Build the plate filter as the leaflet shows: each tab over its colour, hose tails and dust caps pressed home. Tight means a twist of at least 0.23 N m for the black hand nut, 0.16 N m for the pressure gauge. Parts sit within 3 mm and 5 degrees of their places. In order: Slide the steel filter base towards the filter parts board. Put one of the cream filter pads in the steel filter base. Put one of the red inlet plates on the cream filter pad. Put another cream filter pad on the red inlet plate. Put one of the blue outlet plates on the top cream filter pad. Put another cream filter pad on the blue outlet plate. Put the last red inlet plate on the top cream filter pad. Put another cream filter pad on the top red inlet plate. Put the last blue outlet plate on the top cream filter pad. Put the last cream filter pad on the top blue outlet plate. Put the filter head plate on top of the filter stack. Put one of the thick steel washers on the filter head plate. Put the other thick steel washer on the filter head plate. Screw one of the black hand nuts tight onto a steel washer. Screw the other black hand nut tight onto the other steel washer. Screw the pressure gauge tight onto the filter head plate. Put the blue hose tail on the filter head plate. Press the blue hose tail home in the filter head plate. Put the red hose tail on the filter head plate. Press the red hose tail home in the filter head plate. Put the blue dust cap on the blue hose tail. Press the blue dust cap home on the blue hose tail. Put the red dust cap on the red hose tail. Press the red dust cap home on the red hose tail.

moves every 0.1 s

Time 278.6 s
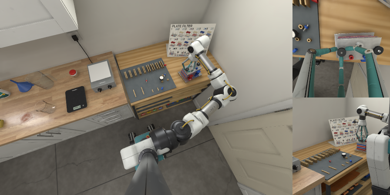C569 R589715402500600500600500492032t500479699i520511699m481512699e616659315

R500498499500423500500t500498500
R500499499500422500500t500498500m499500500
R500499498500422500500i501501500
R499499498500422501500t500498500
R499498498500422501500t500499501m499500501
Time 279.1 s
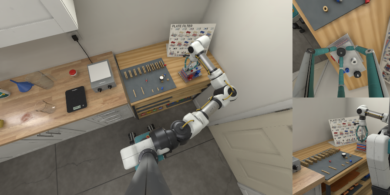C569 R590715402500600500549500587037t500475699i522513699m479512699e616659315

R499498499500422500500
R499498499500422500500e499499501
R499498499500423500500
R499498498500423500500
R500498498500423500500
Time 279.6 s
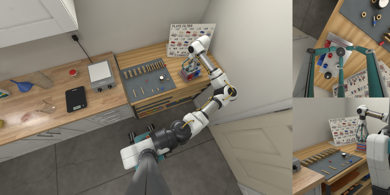C569 R589715402500600500450500587039t500474700i522513699m478513700e616659315

R500499498500422500500
R499499499500422500500
R499498499500422500500
R499498499501422500500e500497501
R499498498501422500500
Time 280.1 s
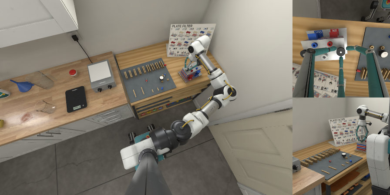C569 R589715402500600500400500501038t500474700i522513699m478513700e616659315

R499498498500422500500
R499498498500422500500
R499499499500423500500
R499499499500423500500
R500498498501422500500
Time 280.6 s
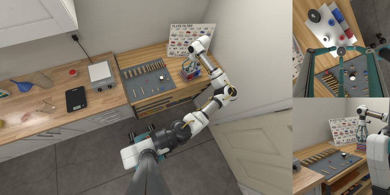C569 R589715402500600499448500415038t500474700i522513699m478513700e616658315

R499498498501422500500
R499498498501426500500
R499498499500445500500
hold
hold
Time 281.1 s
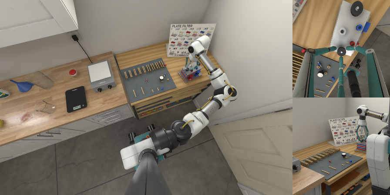C569 R589715402500600500530500405038t500474700i522513699m478513700e616659315

hold
hold
hold
R500499498500503500500t500503500i498499500m503499500
R500499498500508500500t500506500i496498500m505497500
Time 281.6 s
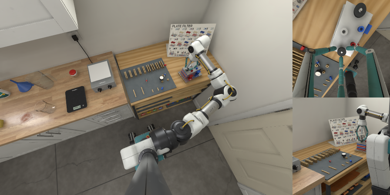C569 R589715402500600500534500406037t500475700i522513699m478512700e616659315

R500499498500522500500i496498500m505497500
R499498498500537500500t500506500i496498500m505497500e500498500
R499498498500552500500t500501500i496498500
R499498498500563500500t500503499i497498499m504498499
R499499498500569500500t500509497i490495497m509495497
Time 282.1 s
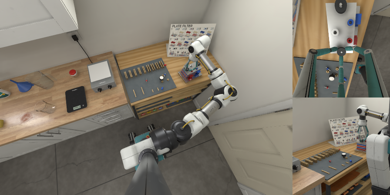C569 R590715402500600500495500400028t500479700i519510700m484509700e616658315

R499499499500572500500t500514495i484493494m515491494
R499498498500572499500t500515495i483493494
R499498498500573500500t500515495i482492494m516490494
R499498498500573500500
R499498498500573500500
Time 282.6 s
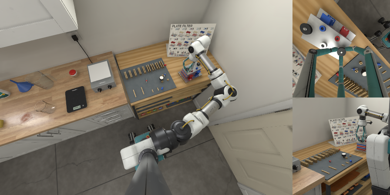C569 R590715402500600500416500446025t500481699i518510699m484508699e616659314

R498498498500573500500i483490494m517492494e499497502
R498498498500573500500
R498498498500573500500
R498498498500573500500
R497498498500573500500
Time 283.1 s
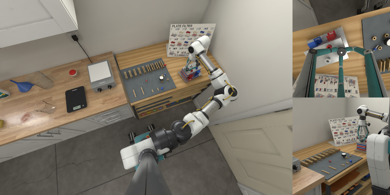C569 R590716402500600500413500548025t500481699i517510699m484508699e616658314

R497498498500573500500
R497498498500573500500i484489494m518493493
R497498498500573500500
R497498499500573500500
R497498499500573500500
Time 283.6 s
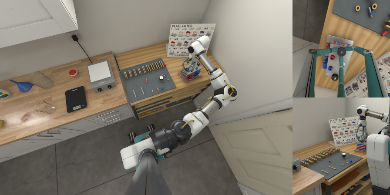C569 R590716402500600500491500600025t500481699i518509699m485509699e616659315

R497498499501572500500
R497498499501572500500i482493494m516489493
R497498499501573500500e500499500
R498498500500573500500
R498498500500573500500
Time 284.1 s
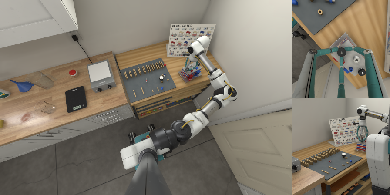C569 R589716402501600500577500564025t500482699i517509699m484510699e616659315

R499498500501573500500t500513496i483493494m517488493
R499498499501573500500
R499498499501573500500
R499498499500573500500
R499498499500570500500
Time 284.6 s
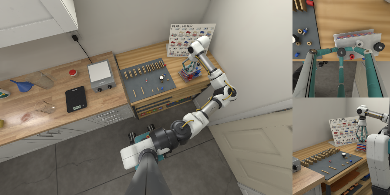C569 R589716402500600500596500473025t500482699i517510699m484510699e616659315

R499498499500552500500e499499501
hold
Rt500512497i482493494m517487493
hold
hold
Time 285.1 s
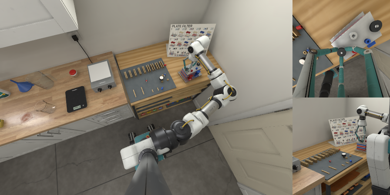C569 R589716402500600500575500433025t500482699i517510699m484510699e616659315

R499498498
Rt500509497i486495495m513490495
R499498498500494500500t500503499i495498499m504497499
R499498498500485500500t500499500i501500500m499500500
R499498498500471500500t500499500i501501500m499501500
R499498498500458500500t500499500i501501500m499501500
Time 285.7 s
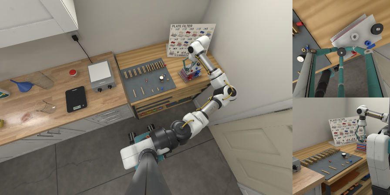C569 R589716402500600500580500440028t500480699i518511699m482510700e616659315

R499498498500444500500t500498500i502501500m498502500
R499498499501434500500t500495500i504502500m496503500
R499499499500427500500m496503500
R500499499500424500500t500497500i501500500m498501500
R500498498500423500500
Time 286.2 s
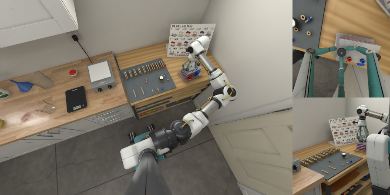C569 R589716402500600500597500524039t500475699i522513699m478514700e616660315

R499498498500423500500e500499500
R499498498500423500500
R499498499500423500500i501500500
R499498499500422500500
R499499499500422500500
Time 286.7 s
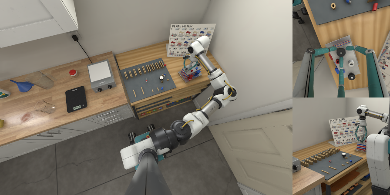C569 R589716402500600500530500595039t500474699i523512699m478513700e616659315

R499499498500422500500
R499499498500423500500e500499500
R500498499500423500500
R500498499500423500500
R500498499500422500500
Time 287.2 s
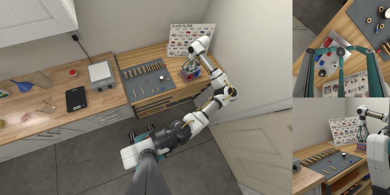C569 R589716402500600500433500575039t500474699i523512699m478513700e616659315

R499498498500422500500
R499498498500422500500
R499498498500422500500
R499498499500422500500e499498501
R499498499500423500500
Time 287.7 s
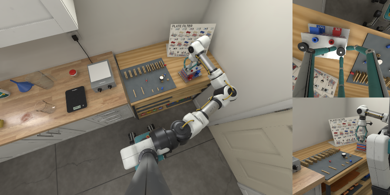C569 R589716402500600500402500480039t500474699i523512699m478513700e616659315

R499498499500423500500
R499499498501423500500
R499499498501422500500
R499499498501422500500
R499498498500422500500
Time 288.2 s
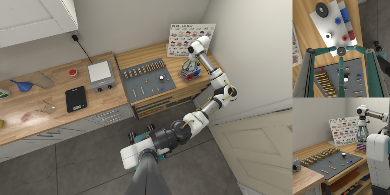C569 R589716402500600500466500406039t500474699i523512699m478513700e616659315

R499498499500426500500
R499498499500446500500
R500498499500468500500
hold
hold
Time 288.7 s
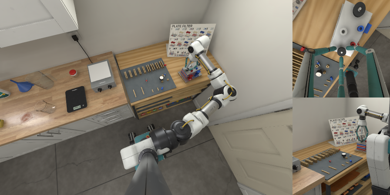C569 R589716402500600500533500406039t500474699i523512699m478513700e616659315

hold
hold
R499499498501503500500t500502500i498499500m503498500
R499499498501508500500t500504500i496498500m505497500
R499499498500522500500t500504500i496498500m505497500
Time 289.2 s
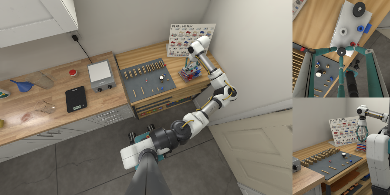C569 R589716402500600500530500405032t500478699i520511699m481511700e616659315

R499498499500537500500t500504500i496498500m505497500
R499498499500553500500t500504500i496498500e499498502
R499498499500563500500t500500501i500501500
R499498498500569500500t500504499i492498498m507495498
R499499498500571500500t500509497i485494495m513491495
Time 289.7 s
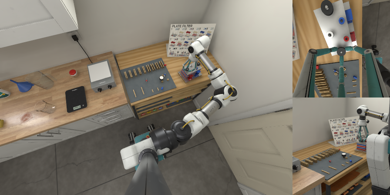C569 R589716402500600500459500409027t500480700i518510699m485510700e616658315

R499499499500572500500t500514495i482490493m517488492
R499499499500573500500t500509497i489493496m511492495
R499498498500573500500m510492496
R500498498500573500500m509491496
R500498498500573500500
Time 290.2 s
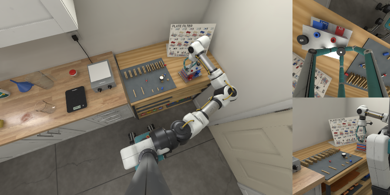C569 R589716402500600500402500482025t500480699i517509699m486510699e616659315

R499498498500573500500e499499502
R499498498500573500500
R499498498500573500500t500512497i488492496m513490495
R499498498500573500500t500513496i487491495m515489494
R499498497500573500500t500514496i486490495
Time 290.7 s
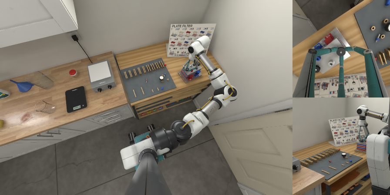C569 R590716402500600500430500571025t500480699i517509699m485509699e616659314

R498498497500573500500
R498498497500573500500
R498498497500573500500i487489495m516488494
R497498498500573501500e499498502
R497498498500573501500
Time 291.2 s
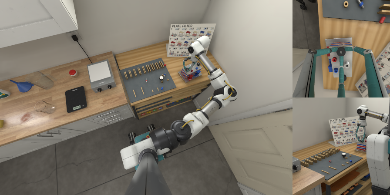C569 R590716402500600500520500598025t500480699i517509699m485510699e616659314

R497498498500573501500
R497498498500573500500
R497498498500573500500i487488495m515487493
R496498499500573500500
R496498499501573500500
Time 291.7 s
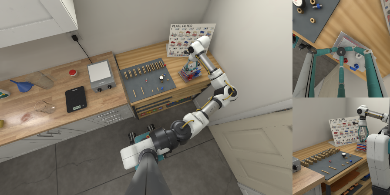C569 R590716402500600500592500539025t500481699i517509699m486510699e616659315

R496498499501573500500
R497498499501573500500
R497498500500573500500
R497498500500570500500e498499503
R497498500500552500500
